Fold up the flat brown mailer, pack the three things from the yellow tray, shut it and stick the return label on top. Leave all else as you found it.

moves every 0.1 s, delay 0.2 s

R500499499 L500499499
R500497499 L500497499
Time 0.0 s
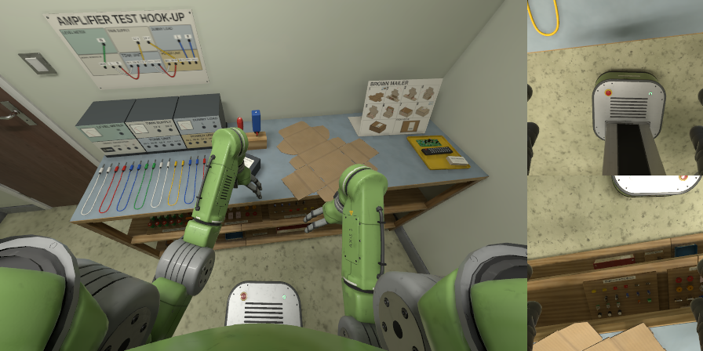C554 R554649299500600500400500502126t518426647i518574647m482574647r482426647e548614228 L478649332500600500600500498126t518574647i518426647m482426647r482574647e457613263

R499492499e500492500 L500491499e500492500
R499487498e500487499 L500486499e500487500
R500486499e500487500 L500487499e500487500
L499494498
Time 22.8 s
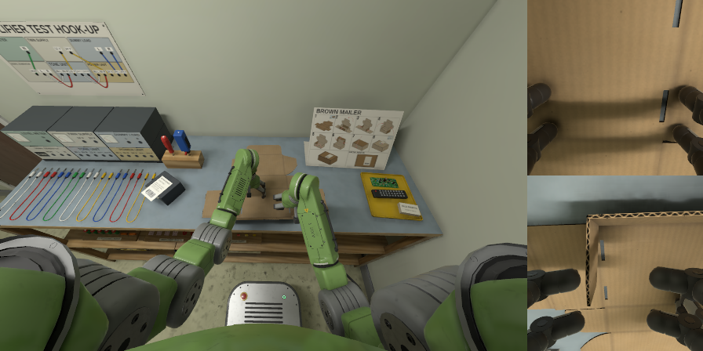C554 R528671331496596526400496498047t518468631i518532630m482532630r482468630e548636245 L485692356500600501400500499101t519558646i518441646m482442646r482559646e463635282

R544518519492500501500
R545523522492500501500
R545523522492500501500
R545523521493500502500
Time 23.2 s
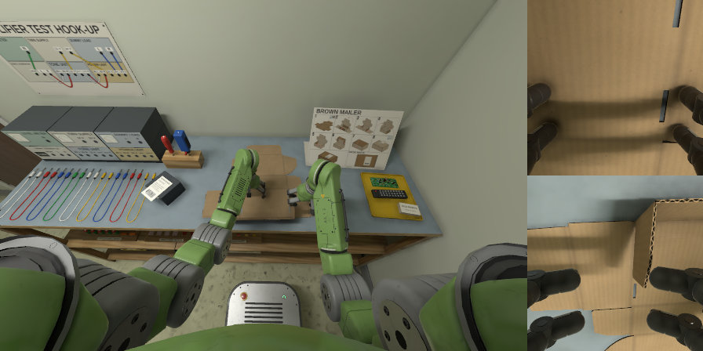C554 R540669333493598517400493498047t518468631i518532630m482532630r482468630e549633252 L484692356500600501400500499101t519558646i518441646m482442646r482559646e463635282

R544523521493500501500
R544523521493500501500 Lr500481502
R537519518495500501500 Li500510502
R520510511498500500500
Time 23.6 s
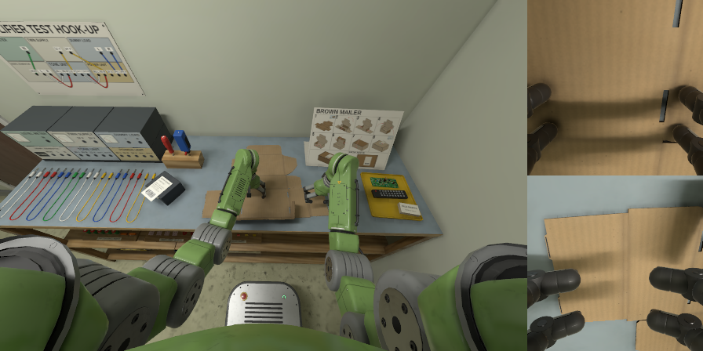C554 R560679342490599505401490498047t518468631i518532630m482532630r482468630e554631265 L484692356500600501400500499101t519558646i518441646m482442646r482559646e463635282

R505503504
Lr500480502
R499501501
R499510502 Lr500480502
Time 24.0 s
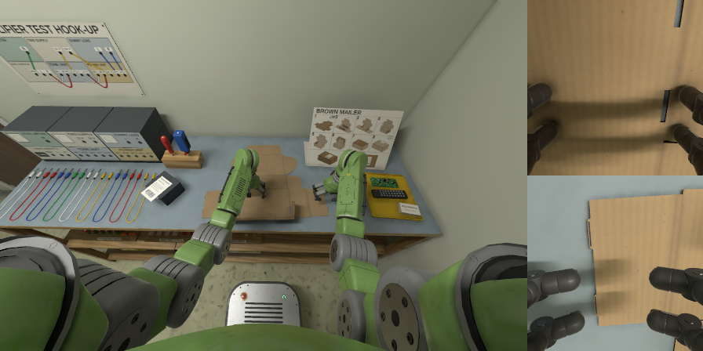C554 R570684346488599500401488498047t518468631i518532630m482532630r482468630e557629272 L484692355500600501400500499100t519558646i518442646m482442646r482559646e462635282

R498529502 Lr500479502
R497537502
R497528501
R497513501
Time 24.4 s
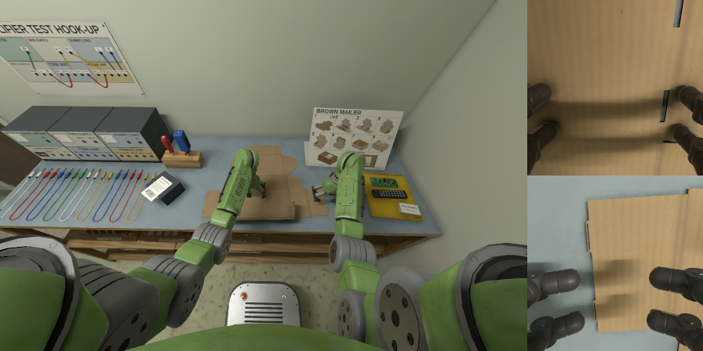C554 R570687346489599500401489498047t518468631i518532630m482532630r482468630e558631272 L484692356500600501400500499101t519558646i518442646m482442646r482559646e463635282

R495505501 Li500510502
R493503500
R493503500 Lr500478501
R495503501t500499500
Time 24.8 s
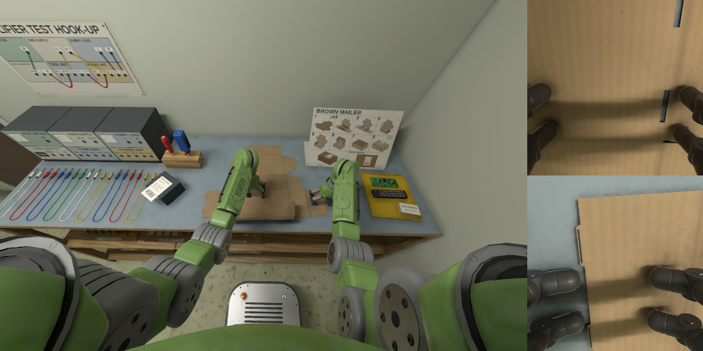C554 R569696346489599500401489498048t518468630i518532630m482532630r482468630e557633272 L484692356500600501400500499101t519558646i518442646m482442646r482559646e462635282

R497503501
R498502501t500501501r500501501 Lr500480502
R498500501
R498497501
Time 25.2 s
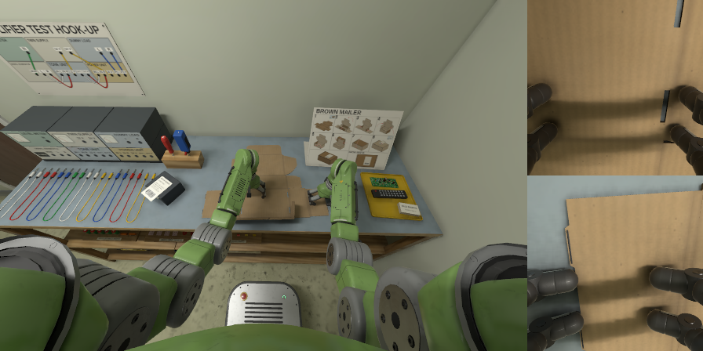C554 R567696346490599500401490498049t518467630i518532630m482532630r482467630e556633272 L484692356500600501400500499100t519558646i518442646m482442646r482556646e462635282

R497492501t500502500
R495487501 Lr500481502
R493483501t500503499r500502500 Lr500482502
R490481501
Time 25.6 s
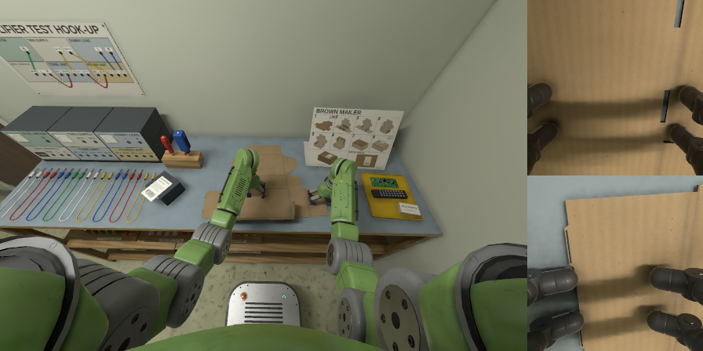C554 R567694346489599500401489498050t518466632i518532630m482532630r482467631e556633271 L484692356500600501400500499100t519558646i518442646m482442646r482557646e462635282

R486480501t500505498r500503499 Lr500482502
R483481501r500504499 Lr500482503
R481483501t500507497r500505498
R478486501t500507498 Lr500482503
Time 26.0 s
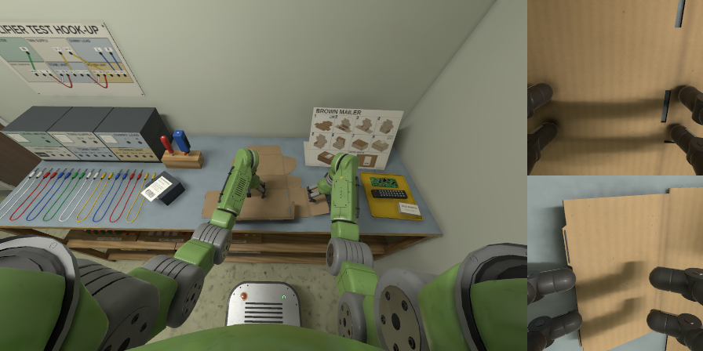C554 R564686346490599501401490498051t518465632i518532630m482532630r482465632e555631271 L484692356500600501400500499100t519558646i518443646m482442646r482557646e462635282

R477489501t500507499r500505499
R484492501499499503500 L497514498i500508502
R501494501499499507500t500506501r500504500 Lr500483502
R510496511499500508500
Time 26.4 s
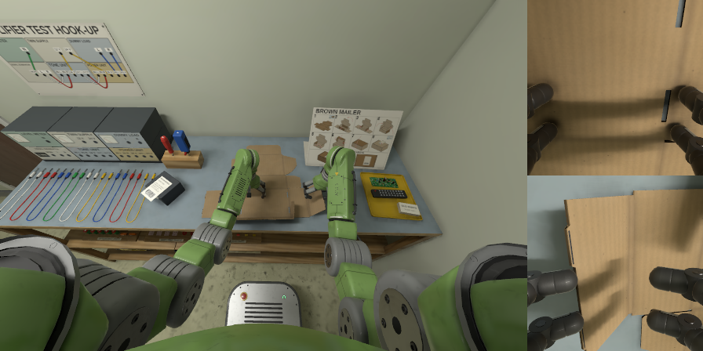C554 R558679346490600501400490498049t518467630i518532630m482532630r482468630e553629271 L484692356500600501400500499099t519558646i518443646m482442646r482557647e462635283

R504496532499501504500t500500501r500499501
R489501547499500499500t500496500r500497501 Lr500486502
R477508550500500496500
R469516545501500496500t500497500 Lr500486501
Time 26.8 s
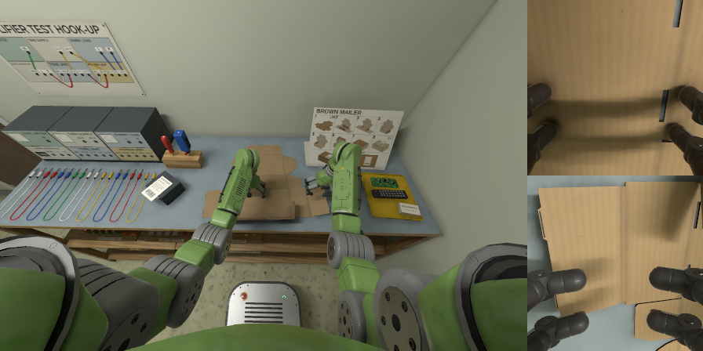C554 R559676351483598500402483498043t518472631i518532630m482532630r482471630e556627277 L484692356500600501400500499101t519558646i518441647m482442646r482555647e462635282

R465520540501500496500 Lr500487501
R470518531
R483510517502500498500
Lr500488502
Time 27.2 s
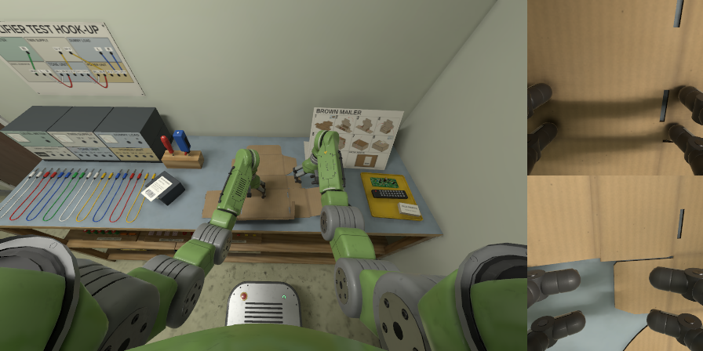C554 R548682369488599498401488498047t518468631i518532630m482532630r482469631e552621293 L484692356500600501400500499100t519558646i518442646m482442646r482556647e462635282

hold
R500501501 Lr500489502
R499510501
R498529501 Lr500489502
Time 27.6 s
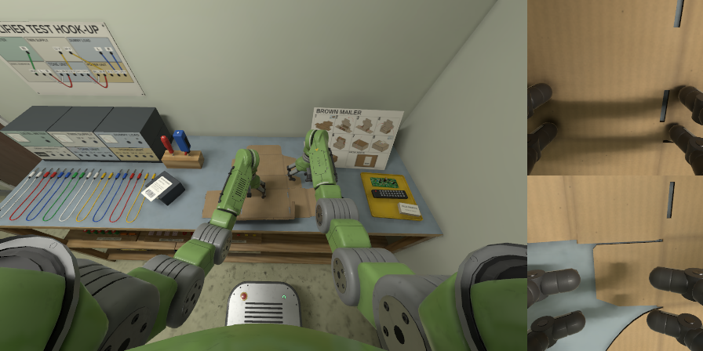C554 R544684373489599500401489498048t518468631i518532630m482532630r482468631e550620297 L484692356500600501400500499100t519558646i518442647m482442646r482556647e462635282

R497538501
R497528501 Lr500490502
R496513502
R495505501
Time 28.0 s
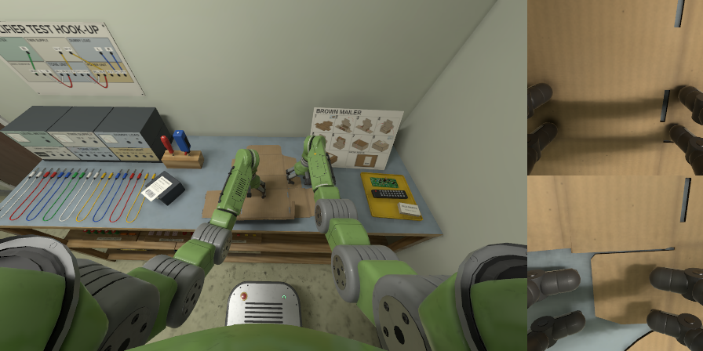C554 R544691373489599500401489498048t518468631i518532630m482532630r482468631e549622297 L484692356500600501400500499100t519558646i518442646m482442646r482556647e462635282

R494503500 Lr500491502
R494503500
R494503500
Li500508502r500491502
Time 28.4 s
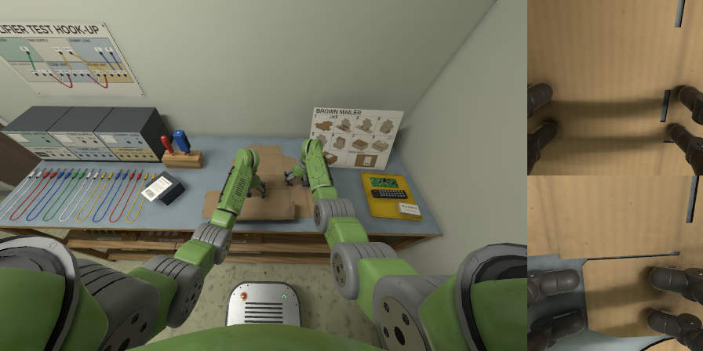C554 R542696373490599500401490498048t518468630i518532630m482532630r482468630e549622298 L484692356500600501400500499100t519558646i518442646m482442646r482557647e462635282

R497502500 Lr500492502
R498500500
R497497500 Li500507502
R497494501
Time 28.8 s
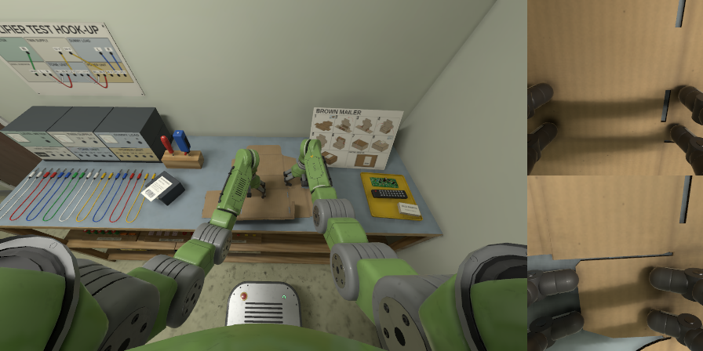C554 R541696373490599500401490498049t518467631i518532630m482532630r482467631e548622297 L484692356500600501400500499099t519558646i518443647m482442646r482557647e462635282

R496489501t500502500 Lr500492502
R494486501r500501500 Li500506502
R491483501t500503499
R488482501 Lr500493502
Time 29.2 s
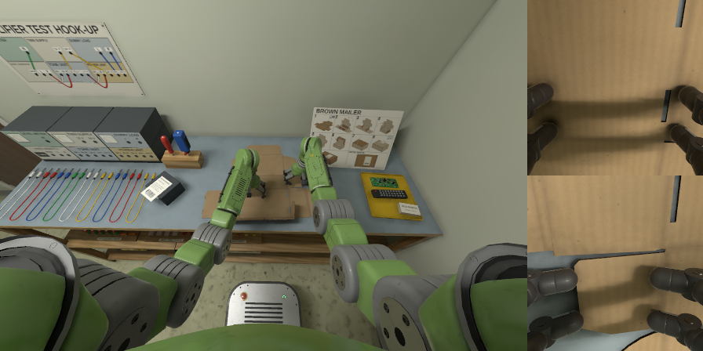C554 R540692373489599500401489498050t518466632i518532630m482532630r482467631e548622297 L484692356500600501400500499099t519558646i518443647m482442646r482557647e462635282

R485482501t500505498r500503499
R482485500 Li500505502
R480487500499500501500t500506498 Li500504502
R479490500r500504499
